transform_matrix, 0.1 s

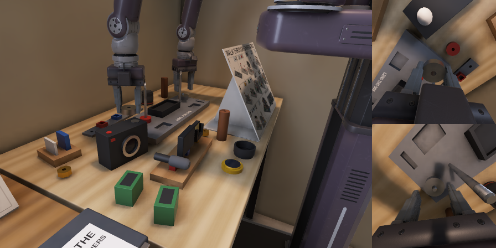R 451 -194 71, 0 0 -100, 57 82 0, 58. L 469 186 93, -1 -1 -100, 90 43 -1, 44. Base. Camera 86 725 331, 32 -86 -40, -93 -37 5
right matrix: -0.818 0.575 0.000 0.451 0.575 0.818 0.001 -0.194 0.001 0.001 -1.000 0.071; gripper: 0.058
left matrix: -0.428 0.904 -0.009 0.469 0.904 0.428 -0.007 0.186 -0.002 -0.011 -1.000 0.093; gripper: 0.044
base: 0.000 0.000 0.000

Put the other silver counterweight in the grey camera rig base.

right matrix: -0.818 0.575 0.000 0.450 0.575 0.818 0.001 -0.194 0.001 0.001 -1.000 0.071
left matrix: -0.428 0.904 -0.004 0.470 0.904 0.428 -0.011 0.181 -0.008 -0.009 -1.000 0.087; gripper: 0.034
